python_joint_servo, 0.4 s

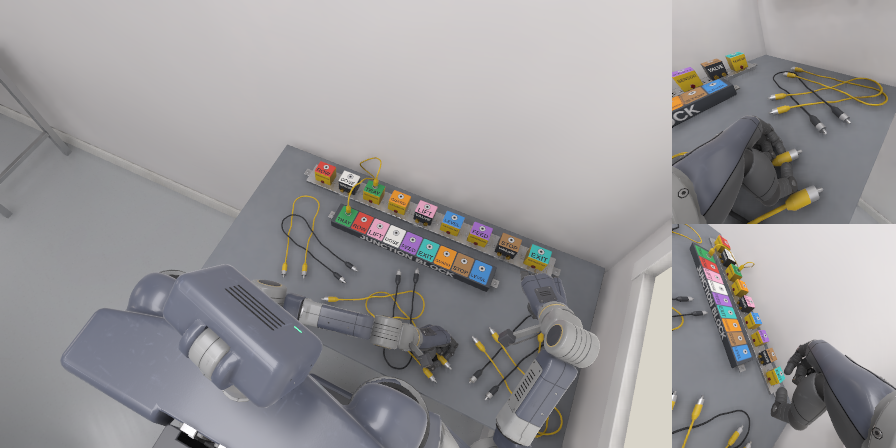R joints 76 52 -48 99 67 -83 -41, 493 -402 227, 28 -12 -95, 81 56 17, 11, tips 17 29 106, 17 65 108, 6 43 74, -10 40 66, -22 39 60. L joints -24 35 -60 69 14 -44 67, 339 -295 -4, -24 -45 -86, -88 47 0, 6, tips 18 -30 106, 18 -58 108, 6 -44 74, -10 -40 66, -21 -39 59. Torso joints 641. Base. Camera -16 -199 1236, 42 24 -87, 45 -89 -3
right.servo_j([1.334, 0.901, -0.837, 1.727, 1.177, -1.441, -0.713])
right.gripper.move(0.011)
right.move_thumb(0.017, 0.029, 0.106)
right.move_index(0.017, 0.065, 0.108)
right.move_middle(0.006, 0.043, 0.074)
right.move_ring(-0.010, 0.040, 0.066)
right.move_little(-0.022, 0.039, 0.060)
left.servo_j([-0.415, 0.613, -1.048, 1.196, 0.238, -0.764, 1.166])
left.gripper.move(0.006)
left.move_thumb(0.018, -0.030, 0.106)
left.move_index(0.018, -0.058, 0.108)
left.move_middle(0.006, -0.044, 0.074)
left.move_ring(-0.010, -0.040, 0.066)
left.move_little(-0.021, -0.039, 0.059)
torso.move(0.641)
base.move(0.000, 0.000, 0.000)

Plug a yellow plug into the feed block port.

right.move_thumb(0.017, 0.028, 0.106)
right.move_middle(0.006, 0.044, 0.074)
right.move_little(-0.021, 0.039, 0.060)
left.servo_j([-0.415, 0.611, -1.049, 1.195, 0.236, -0.763, 1.167])
left.gripper.move(0.000)
left.move_thumb(0.019, -0.044, 0.100)
left.move_index(0.021, -0.047, 0.101)
left.move_middle(0.007, -0.044, 0.070)
left.move_ring(-0.010, -0.040, 0.062)
left.move_little(-0.020, -0.040, 0.056)
